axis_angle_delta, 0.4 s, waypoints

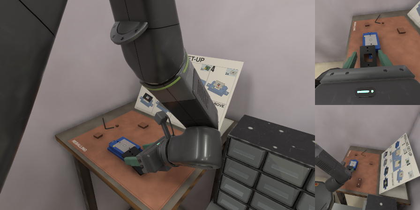R 457 258 42, -25 81 -53, 96 29 0, 64. Base. Camera 276 -117 402, 50 75 -44, 83 -55 0

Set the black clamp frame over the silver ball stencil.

position: 0.0 0.1 -1.2; rotation: -0.01 0.07 -1.00 0.5
base: 0.0 0.0 0.0
